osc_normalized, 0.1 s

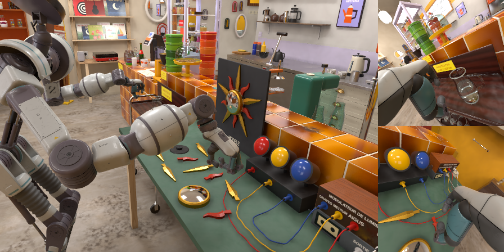R 817 -428 167, -7 8 -99, 74 -67 -11, 18, tips 24 31 133, 25 85 135, 9 54 93. L 477 699 141, 24 27 -93, -49 -79 -36, 18, tips 24 -31 133, 25 -85 135, 9 -54 93. Base. Camera 572 -1304 707, 12 92 -38, 99 -12 2

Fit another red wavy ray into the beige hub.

[-0.001, -0.019, -0.064, -0.003, -0.050, -0.107, 0.70, 0.000, 0.000, 0.000, 0.000, 0.000, 0.000, 0.000, 0.000, 0.000, -0.003, 0.026, 0.010, 0.009, 0.008, -0.013, 0.70, 0.000, 0.000, 0.000, 0.000, 0.000, 0.000, 0.000, 0.000, 0.000, 0.000, 0.000, 0.000]
